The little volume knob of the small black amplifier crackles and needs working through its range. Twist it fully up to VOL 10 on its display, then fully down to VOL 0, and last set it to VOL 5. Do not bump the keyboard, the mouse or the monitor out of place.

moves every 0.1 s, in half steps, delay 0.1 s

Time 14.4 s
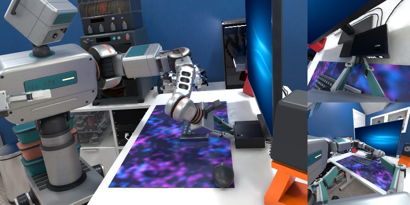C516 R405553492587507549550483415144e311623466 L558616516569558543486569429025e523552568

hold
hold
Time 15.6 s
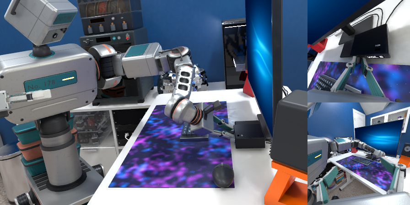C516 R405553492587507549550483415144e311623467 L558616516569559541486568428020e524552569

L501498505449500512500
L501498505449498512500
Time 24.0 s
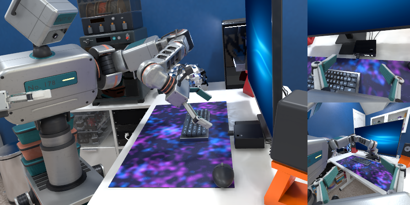C516 R405553492587507549550483415144e311624466 L542593513574566511481537409144e526535581

hold
hold
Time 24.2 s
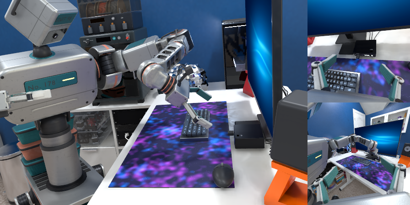C516 R405553492587507549550483415144e311624466 L542593512574566511481537409144e526535581

hold
hold
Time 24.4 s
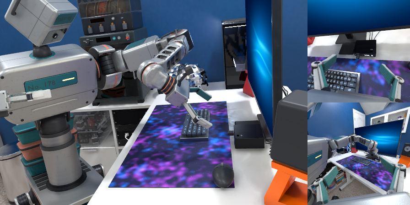C516 R405553492587507549550483415144e311624466 L542593513574566511481537409144e526535581

hold
hold
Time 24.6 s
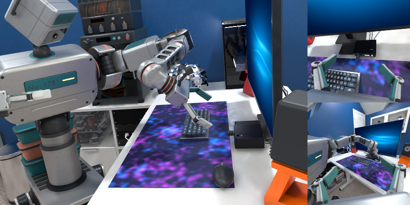C516 R405553492587507549550483415144e311624466 L542593513574566511481537409144e526535581

done
